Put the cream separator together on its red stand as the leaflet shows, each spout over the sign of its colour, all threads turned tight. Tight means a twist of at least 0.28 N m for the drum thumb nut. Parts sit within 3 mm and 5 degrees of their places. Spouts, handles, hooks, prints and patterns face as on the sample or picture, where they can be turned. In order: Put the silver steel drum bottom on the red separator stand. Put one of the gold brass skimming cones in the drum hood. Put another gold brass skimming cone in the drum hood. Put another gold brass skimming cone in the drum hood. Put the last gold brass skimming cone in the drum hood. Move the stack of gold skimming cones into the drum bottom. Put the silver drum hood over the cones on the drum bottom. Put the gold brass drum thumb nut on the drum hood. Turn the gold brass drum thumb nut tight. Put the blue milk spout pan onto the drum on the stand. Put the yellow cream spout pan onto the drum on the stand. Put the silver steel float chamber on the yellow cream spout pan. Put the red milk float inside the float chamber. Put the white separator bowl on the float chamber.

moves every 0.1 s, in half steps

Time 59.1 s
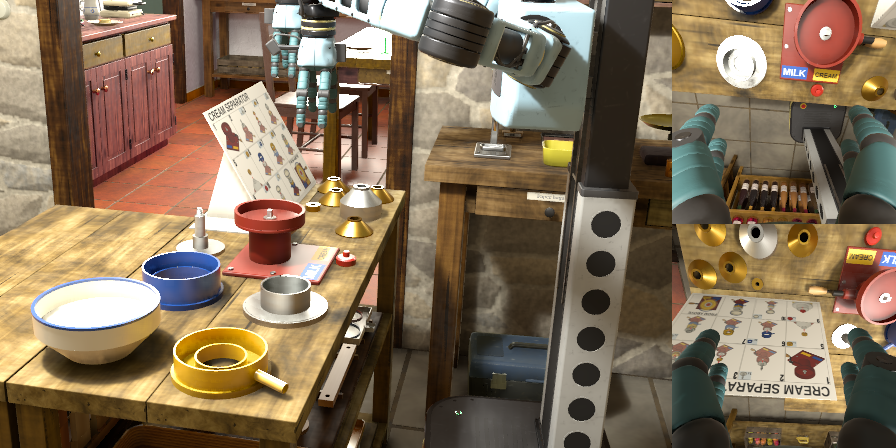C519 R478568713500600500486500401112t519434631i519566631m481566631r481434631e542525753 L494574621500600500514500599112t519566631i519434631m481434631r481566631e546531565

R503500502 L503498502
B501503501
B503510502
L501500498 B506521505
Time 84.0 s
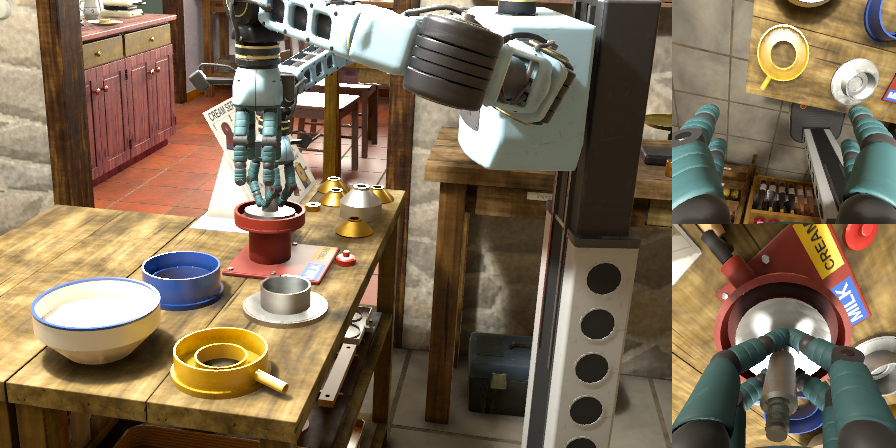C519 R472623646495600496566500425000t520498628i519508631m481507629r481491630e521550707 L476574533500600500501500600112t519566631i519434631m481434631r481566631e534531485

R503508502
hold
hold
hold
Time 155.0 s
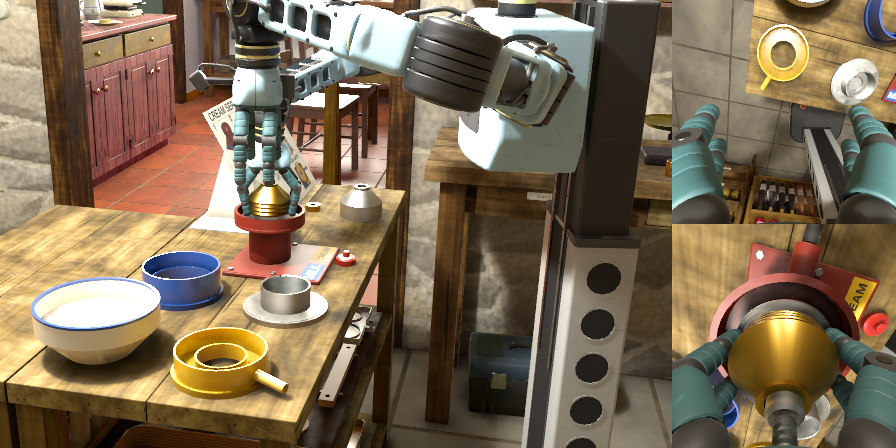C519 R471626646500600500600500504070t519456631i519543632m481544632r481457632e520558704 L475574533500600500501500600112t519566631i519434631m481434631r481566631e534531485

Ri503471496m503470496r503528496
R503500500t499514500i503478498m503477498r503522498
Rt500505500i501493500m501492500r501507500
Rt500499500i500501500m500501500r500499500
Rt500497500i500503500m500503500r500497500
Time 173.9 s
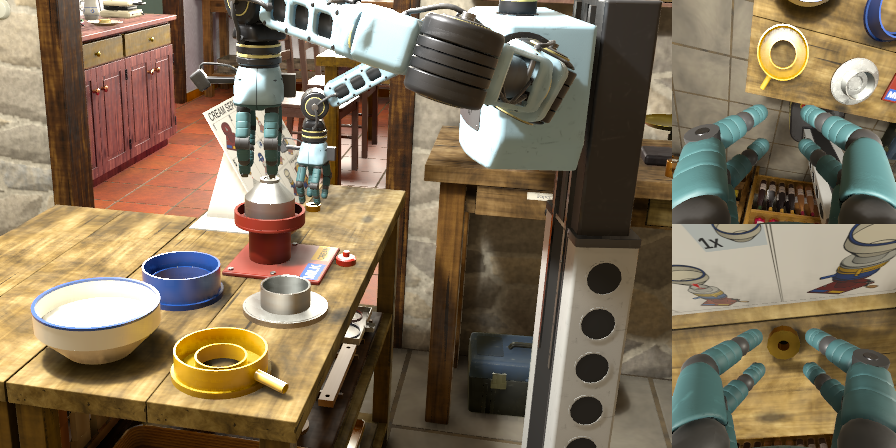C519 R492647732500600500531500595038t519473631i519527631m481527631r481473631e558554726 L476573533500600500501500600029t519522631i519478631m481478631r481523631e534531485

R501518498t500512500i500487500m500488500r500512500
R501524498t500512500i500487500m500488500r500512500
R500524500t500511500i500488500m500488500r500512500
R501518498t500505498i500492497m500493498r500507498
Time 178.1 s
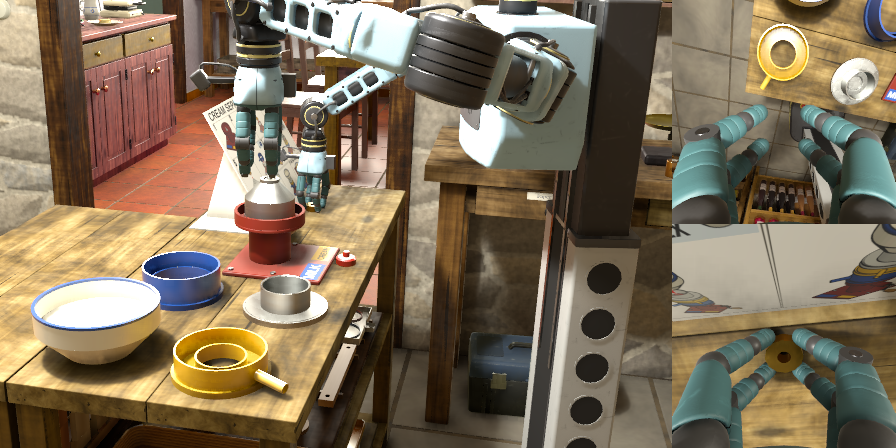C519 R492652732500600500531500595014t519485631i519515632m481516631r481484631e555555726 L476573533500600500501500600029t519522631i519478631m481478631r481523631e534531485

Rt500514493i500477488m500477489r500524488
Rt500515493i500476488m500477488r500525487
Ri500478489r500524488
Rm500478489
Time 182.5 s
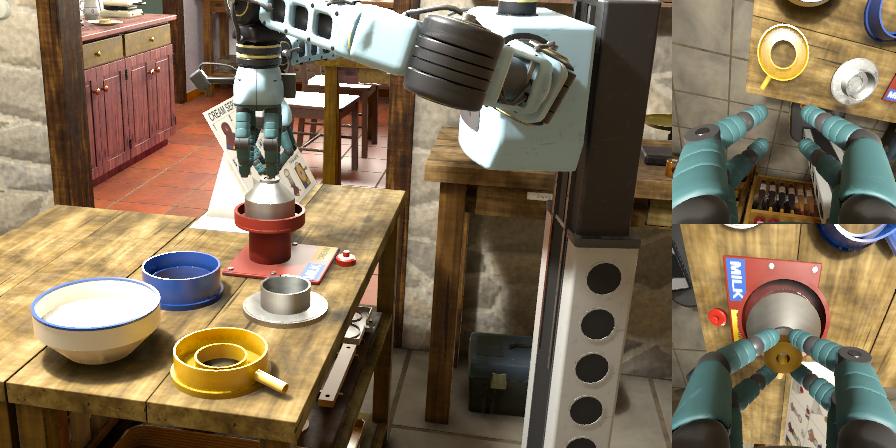C519 R471606647500600501401500514006t520489629i519511630m481513630r481487630e520551705 L476573533500600500501500600029t519522631i519478631m481478631r481523631e534531485

hold
hold
hold
R504500501499520502500
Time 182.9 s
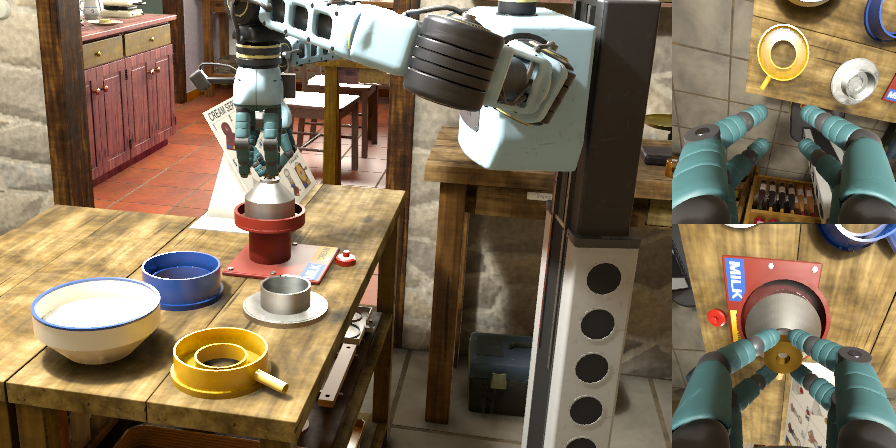C519 R471607647500600501401500514006t520489629i519512630m481513630r481487630e520552705 L476573533500600500501500600029t519522631i519478631m481478631r481523631e534531485

R504500501499544502500t499510496i500480490m500479490r500522489
R503500502499582502500
R502500501498616499500i500481491m500480491r500521490
R503500500498642499500
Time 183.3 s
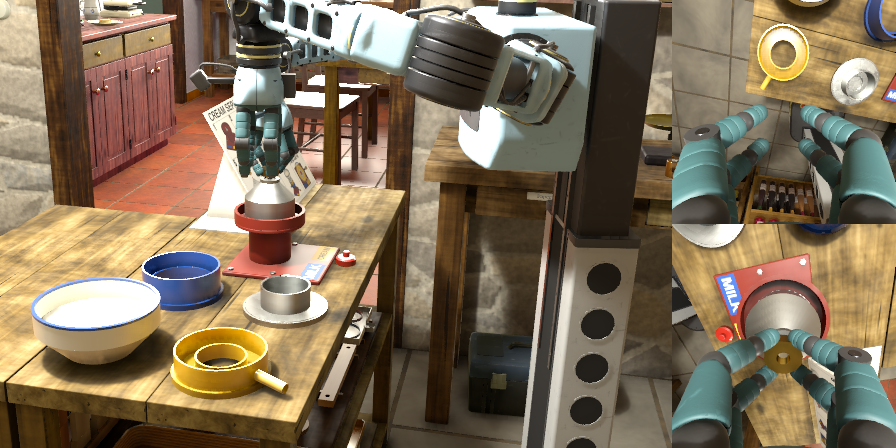C519 R471607647500600500412500548007t520489629i519512630m481513630r481487630e521552705 L476573533500600500501500600029t519522631i519478631m481478631r481523631e534531485

R503500500500654500500t499509496m500481491
R503500500499656502500
R503500500500658503500e500500500
R503500500499658502500
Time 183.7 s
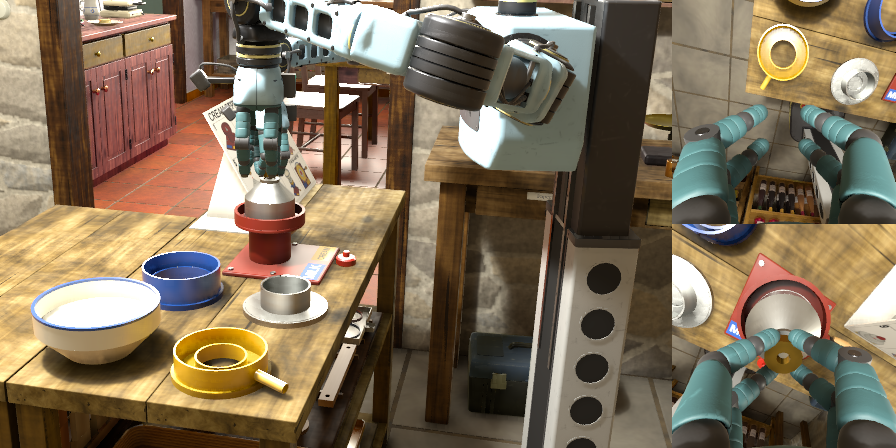C519 R471607647500600500478500598007t520489629i519512630m481513630r481487630e521553705 L476573533500600500501500600029t519522631i519478631m481478631r481523631e534531485

R503500500500658500500
R503500500500658500500
R503500500500658500500
R503500500502658501500
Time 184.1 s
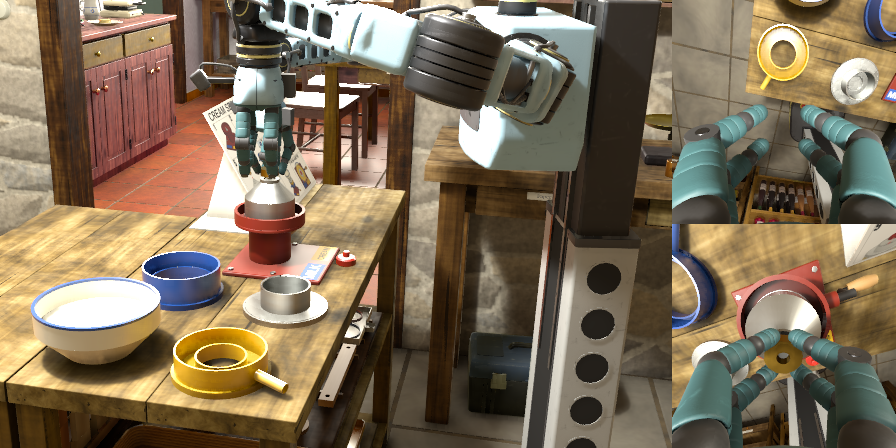C519 R472607647500600500560500580007t520489629i519512630m481513630r481487630e521554705 L476573533500600500501500600029t519522631i519478631m481478631r481523631e534531485

R503500500502658501500
R502500501502658501500
R502500501500658500500e500500500
R500500500500658500500
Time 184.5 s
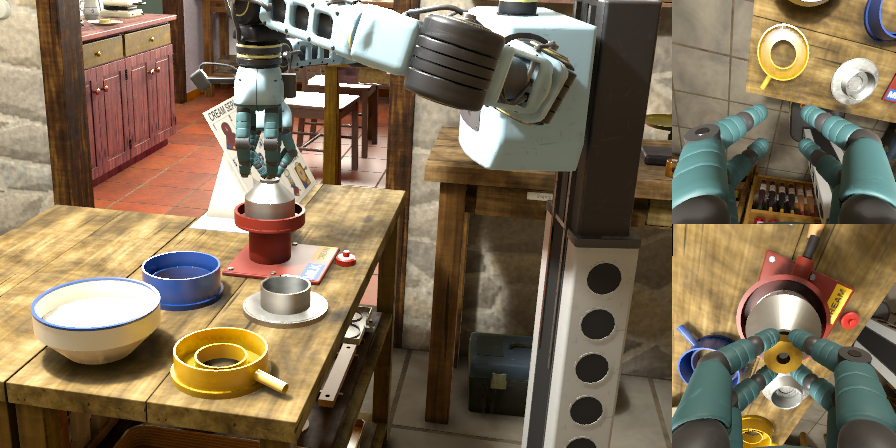C519 R472607647500600500600500505006t520489629i519512630m481513630r481487630e521555705 L476573533500600500501500600029t519522631i519478631m481478631r481523631e534531485

R500500500500658500500
R502500501502658501500
R502500501502658501500
R502500501500658500500
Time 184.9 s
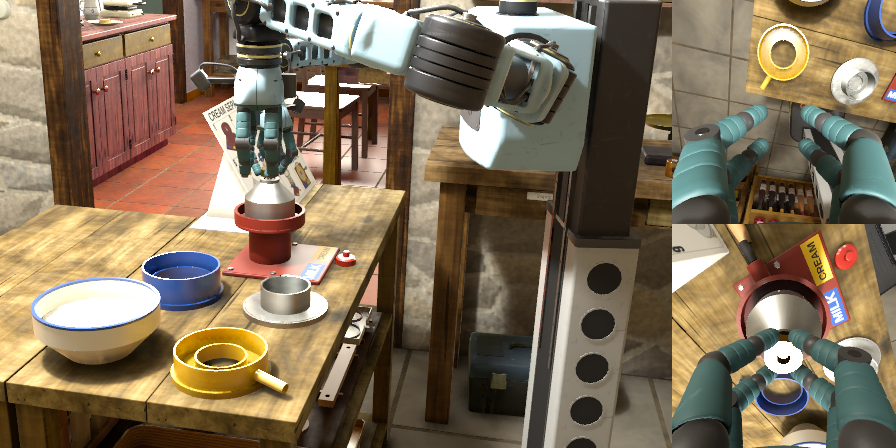C519 R472607646500600500569500427006t520489629i519512630m481513630r481487630e521555705 L476573533500600500501500600029t519522631i519478631m481478631r481523631e534531485

R502500501500658500500
R502500501500658500500
R502500501500650500500
R502500501500608500500
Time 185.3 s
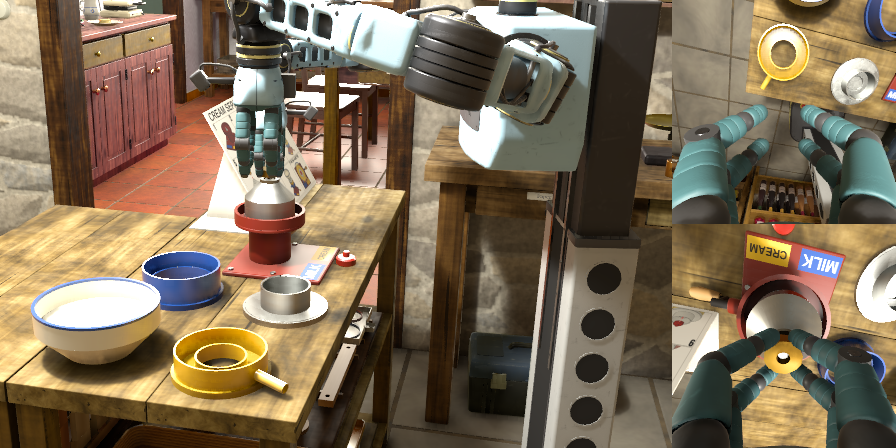C519 R471607646500600500489500401006t520489629i519512630m481513630r481487630e521557705 L476573533500600500501500600029t519522631i519478631m481478631r481523631e534531485

R502500501500562500500
hold
hold
hold
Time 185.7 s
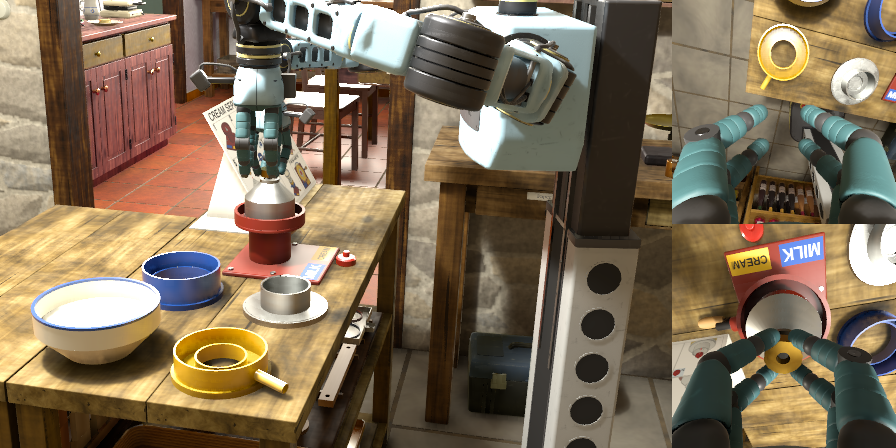C519 R471607646500600500463500407006t520489629i519512630m481513630r481487630e521557705 L476573533500600500501500600029t519522631i519478631m481478631r481523631e534531485

hold
R503500502500498500500t499507497i500484492m500483492r500518492
R503500502500486500500t499500500i500494497m500493497r500507497
R503500502500446500500t499492502i500506500m500505500r500495500
R503500502498398499500t499489502i500510501m500509501r500491501
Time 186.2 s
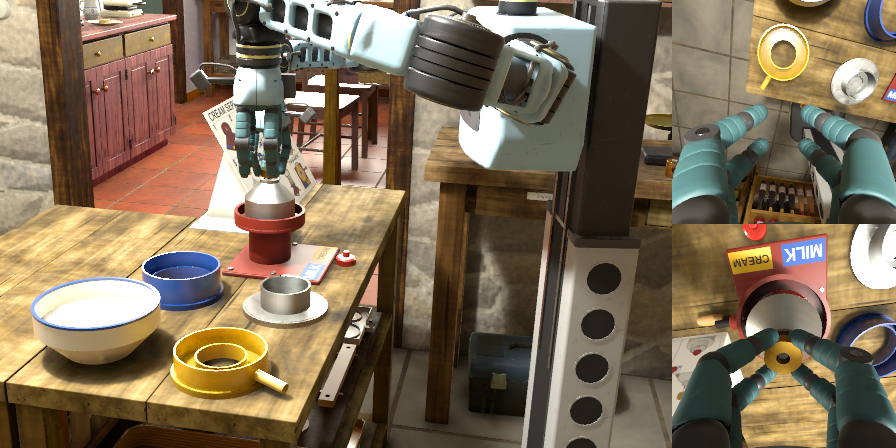C519 R471607646500600501467500406008t520488629i519513630m481514630r481486630e521557705 L476573533500600500501500600029t519522631i519478631m481478631r481523631e534531485

R502500501498362499500t499488502i500511501m500509501r500491501e499488502
R502500501500346500500t499493501i500508501m500507501r500493501
R502500501500340500500t499498500i500503500m500503500r500497500
R502498501500338500500t500501500
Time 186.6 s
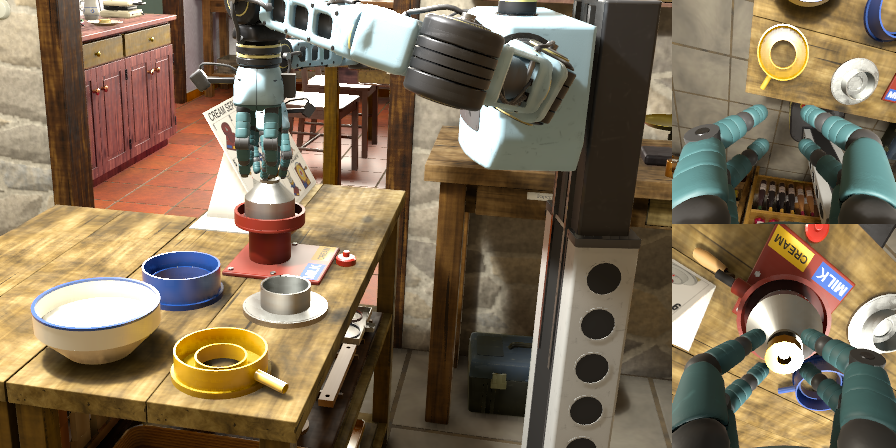C519 R471607647500600500547500412031t518476631i519523631m481523631r481477631e521556705 L476573533500600500501500600029t519522631i519478631m481478631r481523631e534531485

R502500501500338500500i500499500m500499500r500501500
R502500501500338500500
R503498500500338500500
R503498500500338500500
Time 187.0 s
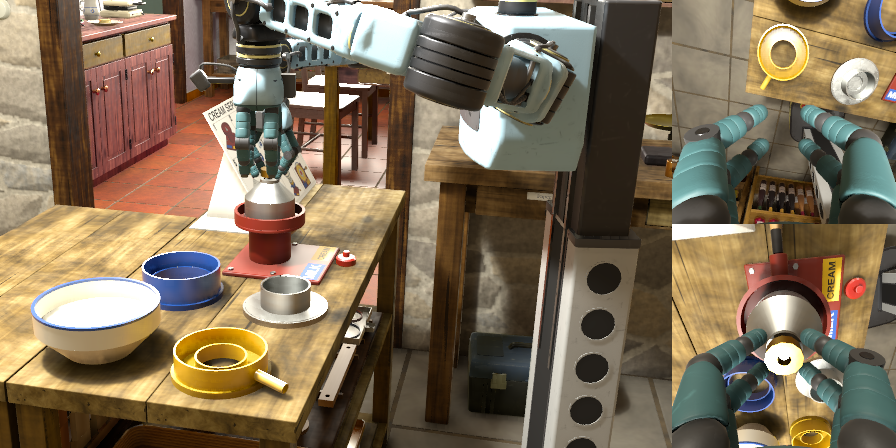C519 R472608647500600500598500482029t519477631i519522631m481523631r481477631e521555705 L476573533500600500501500600029t519522631i519478631m481478631r481523631e534531485

R503498500500338500500
R502498501500338500500e497492498
R502500501499336502500
R502500501499336502500
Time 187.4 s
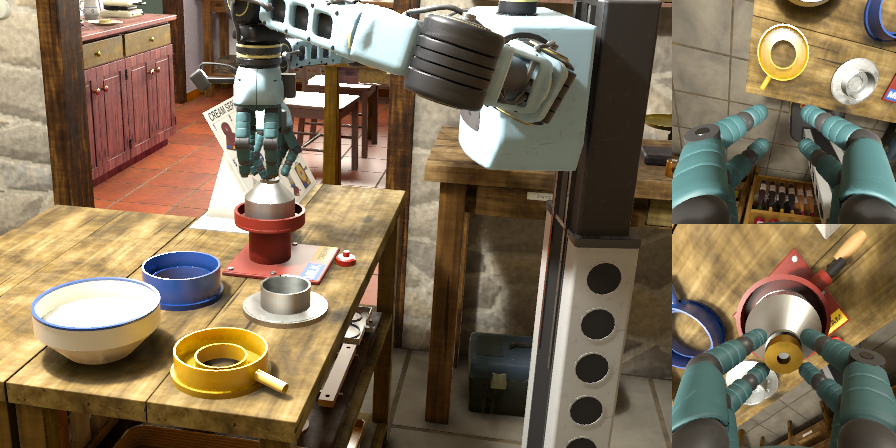C519 R472607647500600500576499565029t519477631i519522631m481522631r481478631e521554705 L476573533500600500501500600029t519522631i519478631m481478631r481523631e534531485

R502500501499338502500
R502498501500338500500
R502498501500338500500
R503498500500338500500e497492498
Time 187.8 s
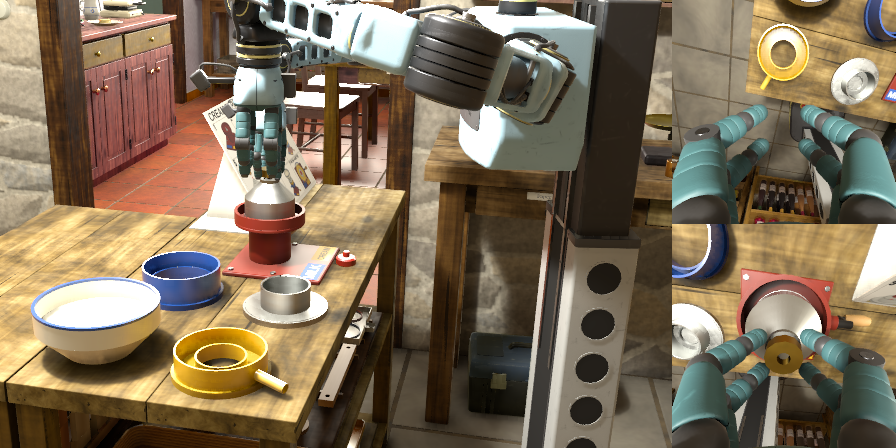C519 R471607647500600500508500600029t519477631i519522631m481522631r481478631e521553705 L476573533500600500501500600029t519522631i519478631m481478631r481523631e534531485

R503500500500338500500
R502500501500338500500
R502500501500336500500
R502498501500336500500
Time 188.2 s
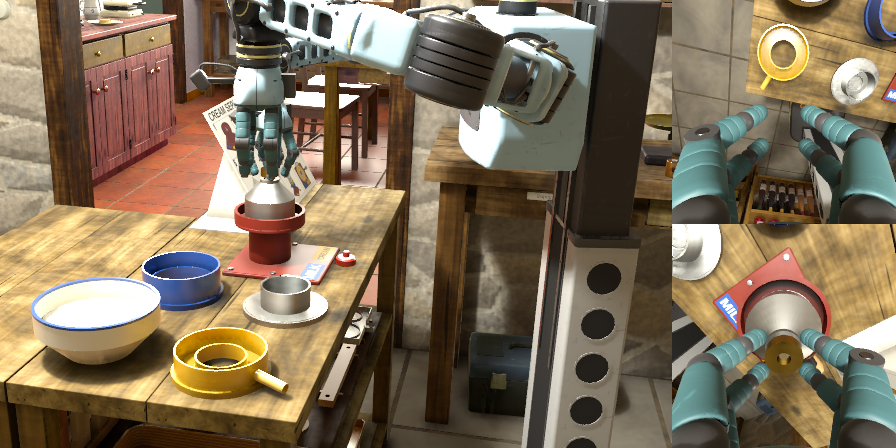C519 R471607647500600500420500560029t519477631i519522631m481522631r481478631e521552705 L476573533500600500501500600029t519522631i519478631m481478631r481523631e534531485

R502498501500338500500
R503498500500338500500
R503500500500338500500e497490498
R503500500500346500500
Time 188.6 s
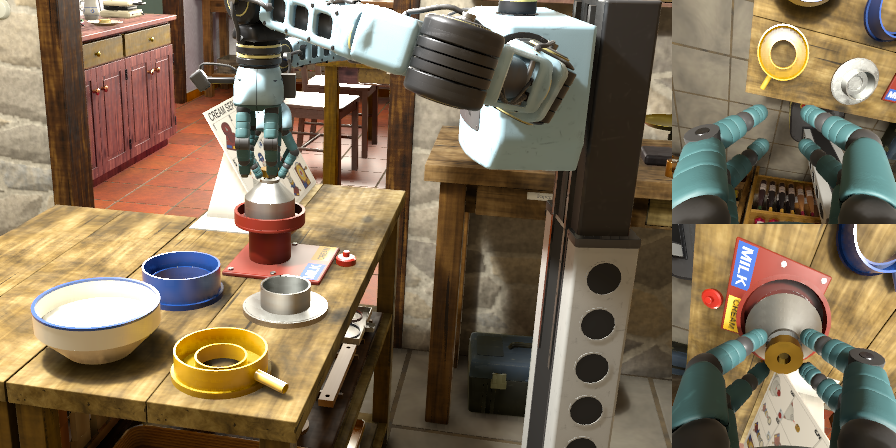C519 R471607647500600500403500474029t519477631i519522631m481522631r481478631e521552705 L476573533500600500501500600029t519522631i519478631m481478631r481523631e534531485

R502498501500386500500
hold
hold
hold
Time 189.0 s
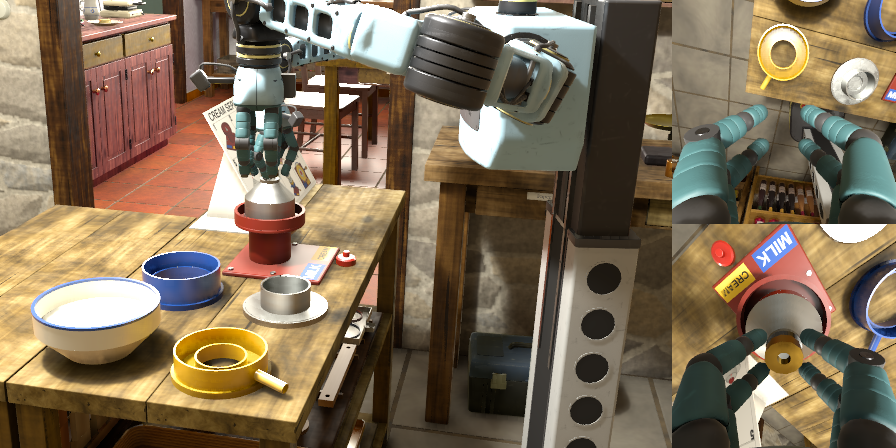C519 R471607647500600500427500432029t519477631i519522631m481522631r481478631e521551706 L476573533500600500501500600029t519522631i519478631m481478631r481523631e534531485

hold
hold
R503500500500502500500t500505500i500496500m500496500r500505500
R503500500500504500500
R502500501500506500500t500505500i500496500m500496500r500505500
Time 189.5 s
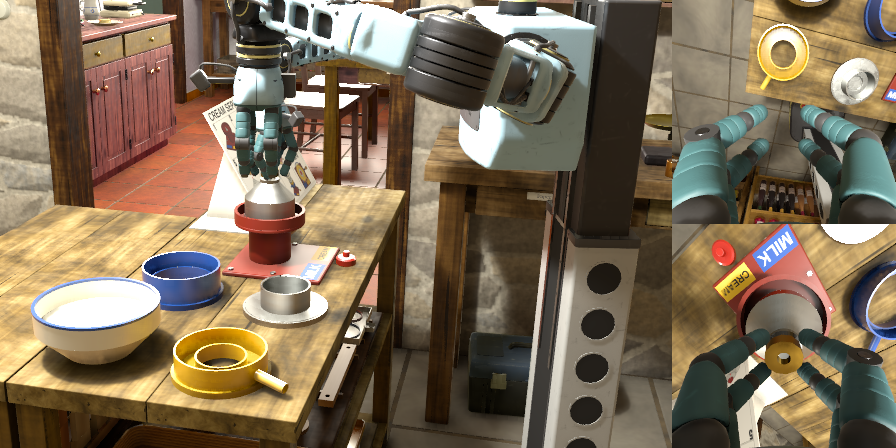C519 R471607646500600500427500432023t519481631i519520631m481520631r481481631e521551706 L476573533500600500501500600029t519522631i519478631m481478631r481523631e534531485

R502500501500510500500t500505500i500496500m500496500r500505500
R502498501500518500500t500505500i500496500m500496500r500505500
R502498501500534500500t500501500i500496500m500496500r500505500
R502498501500570500500t500501500i500501500m500499500r500501500
